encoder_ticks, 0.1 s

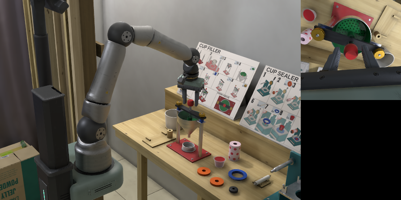R joints -10 19 -15 101 9 57 146, 544 -11 256, 8 4 -100, -43 90 0, 46. Torso joints 503. Camera -679 -1346 1075, 55 73 -41, 80 -60 0
1934,2262,1876,3197,2148,2694,3706,46,503

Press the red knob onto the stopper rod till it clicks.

1924,2267,1870,3160,2126,2750,3726,46,503
